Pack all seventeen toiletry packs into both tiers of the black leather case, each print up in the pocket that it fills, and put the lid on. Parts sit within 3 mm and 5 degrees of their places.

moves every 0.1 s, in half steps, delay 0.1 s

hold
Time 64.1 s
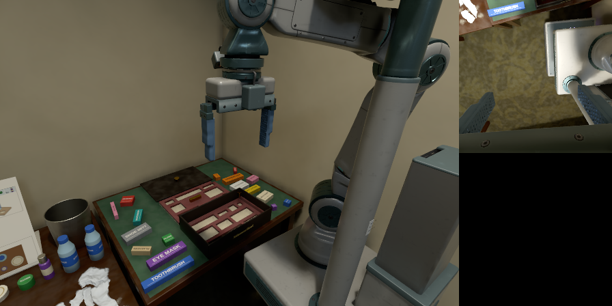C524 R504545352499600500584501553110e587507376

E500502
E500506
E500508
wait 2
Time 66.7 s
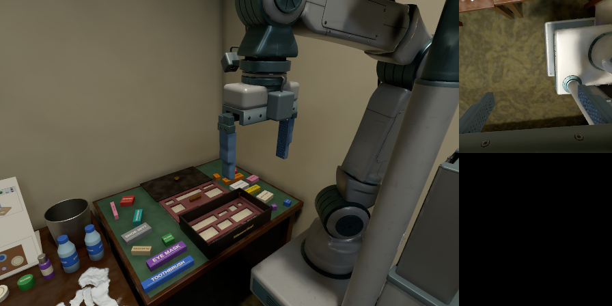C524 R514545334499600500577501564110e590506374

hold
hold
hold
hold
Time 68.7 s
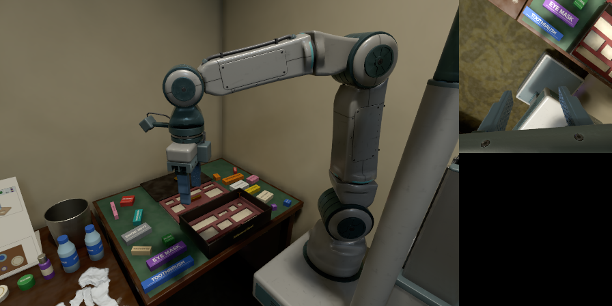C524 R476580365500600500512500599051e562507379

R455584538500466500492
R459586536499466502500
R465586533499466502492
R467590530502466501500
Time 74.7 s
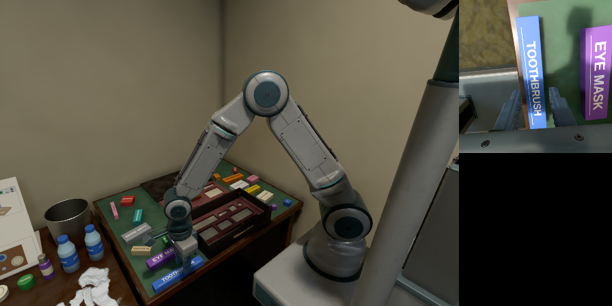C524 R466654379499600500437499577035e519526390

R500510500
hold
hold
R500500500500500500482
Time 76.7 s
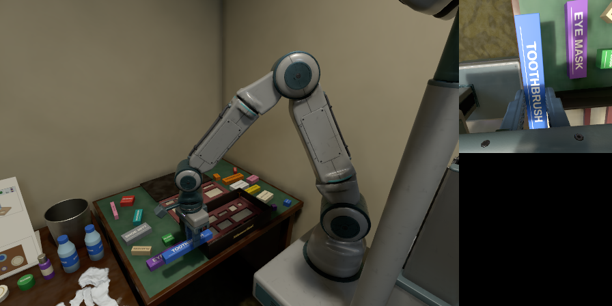C524 R477637391500600500436500577025e538515393

R569500573500500500500
R569500573
R569500573
R566502571500500500500
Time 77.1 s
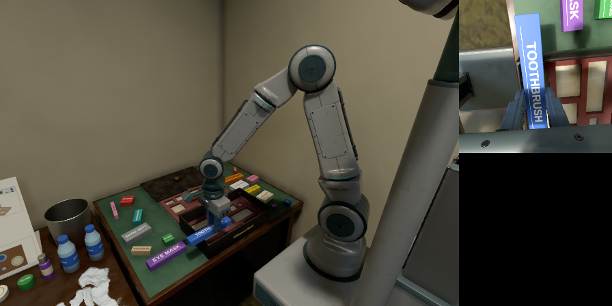C524 R491637407499600500436500577025e548511396

R561504567
R544508550500498500500
R527512530
R513510513
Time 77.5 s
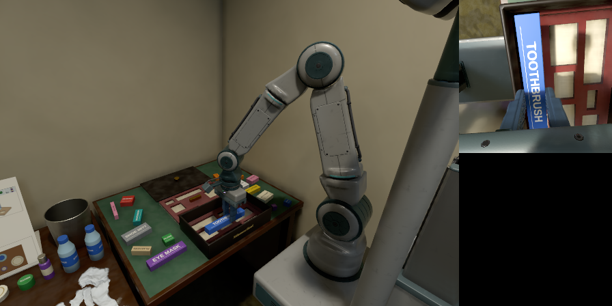C524 R501639419499600500435500576025e552511399

hold
hold
hold
R499518502
R499538504
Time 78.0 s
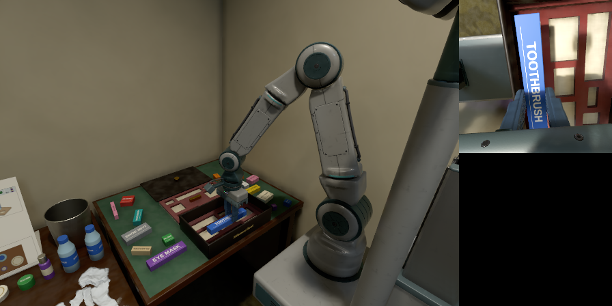C524 R502639419499600500435500576025e552511399

R499546504
R499544502e462518515
R500540500e464516512
R501534498
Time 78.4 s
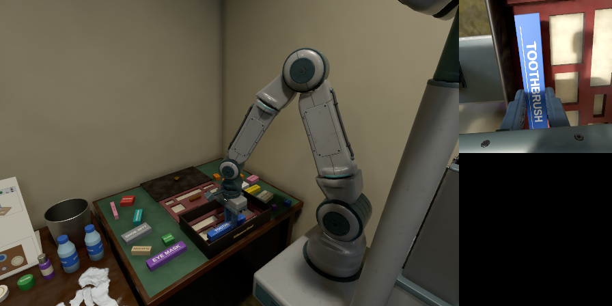C524 R502648420499600500435500576025e545514404

R500526500
R500518500
R500514500
R500512500
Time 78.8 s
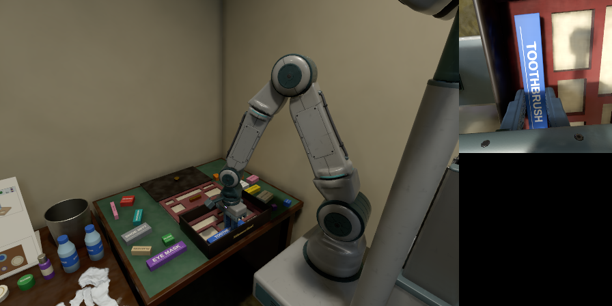C524 R501655420499600500435500576025e539517407

R500508500
hold
hold
hold
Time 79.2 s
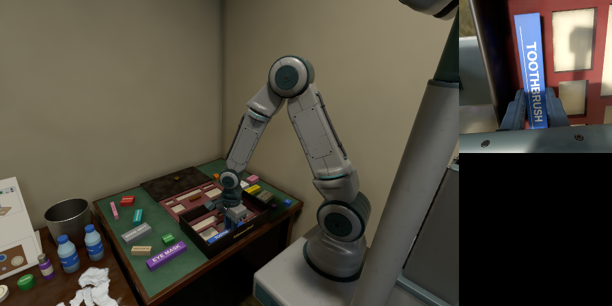C524 R501656420500600500435499576025e538518407

R500502500500500500510
R500502500500500500506
hold
hold
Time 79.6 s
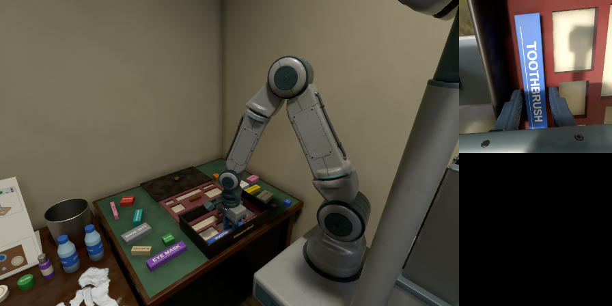C524 R501656420500600500435499576031e538518407

R501496498
R498478499
R491460498
R464444496
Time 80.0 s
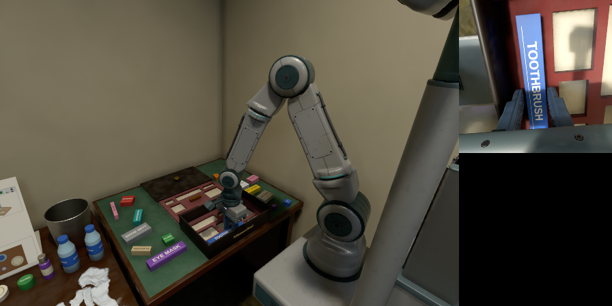C524 R501653419499600500435499576031e542516405

R434440492500502500506
R412454486
R399474483500502500506
R392488483
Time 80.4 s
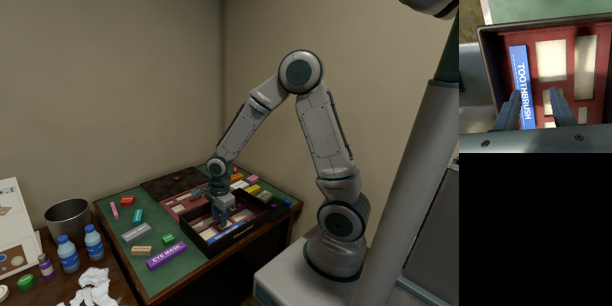C524 R489643418499600500436499577037e542515402

R391496484
R391500484500502500500
R394504484
R399516483
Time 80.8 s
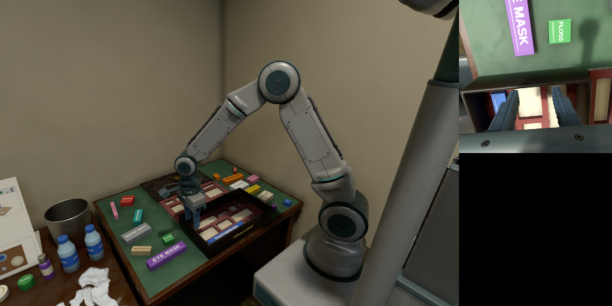C524 R465641414500600500437500578043e529522403

R412528486
R444538492500502503500
R477540496
R496526499
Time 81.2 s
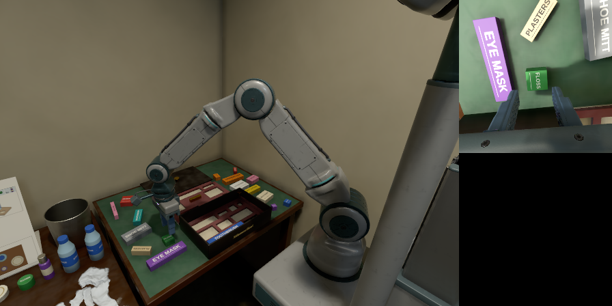C524 R447647411500600500438500578043e515532403

hold
hold
hold
hold
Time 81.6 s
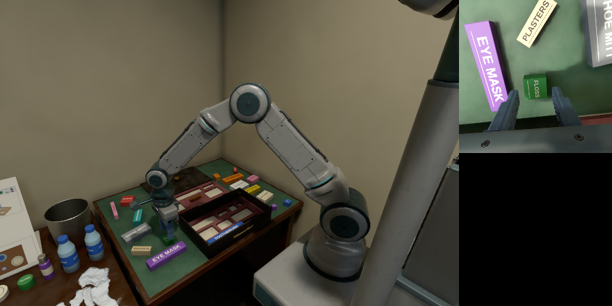C524 R447650410499600500438499578043e514534404

hold
R500498503
hold
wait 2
R501514498
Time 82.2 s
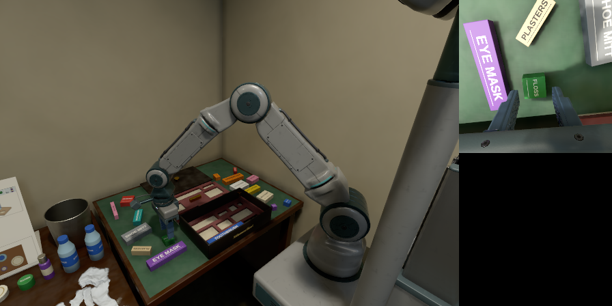C524 R447650411499600500438499578043e514534404

R501528498
R500532500
R500526500
R501518498
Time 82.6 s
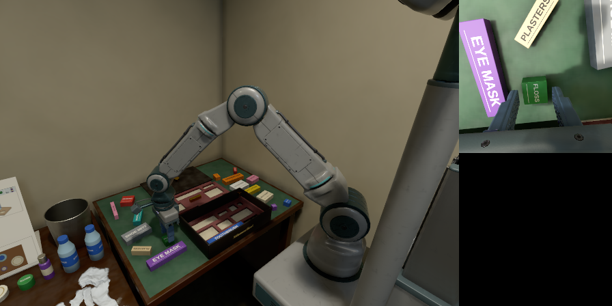C524 R447655411499600500438499578043e511536404

R501510498
R502504501
hold
R500500500500498500482
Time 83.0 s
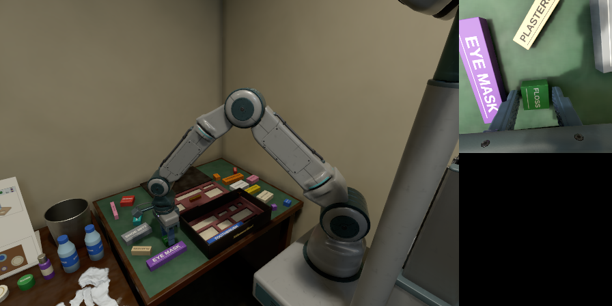C524 R447657411499600500438499578043e511537405

hold
hold
hold
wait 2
R500478500
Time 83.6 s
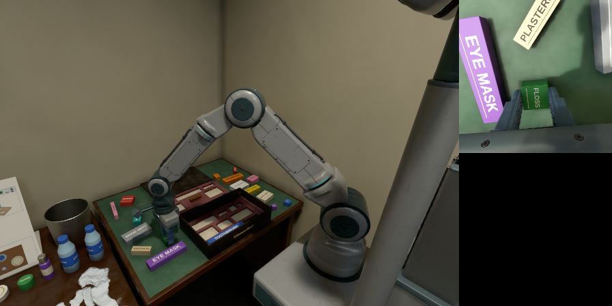C524 R447657411499600500437499578033e511537405

R503452503
R512428510
R526418522
R549430538
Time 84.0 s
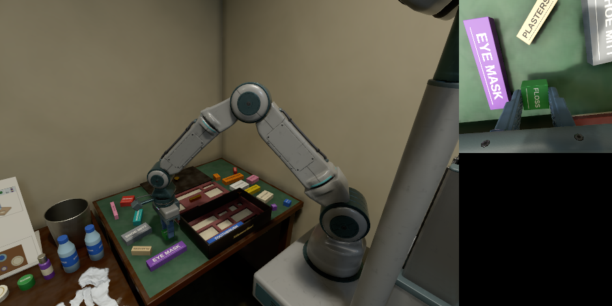C524 R448646412499600500437499578033e519529404

R570452556
R583474567
R586486569
R586496569498498499500
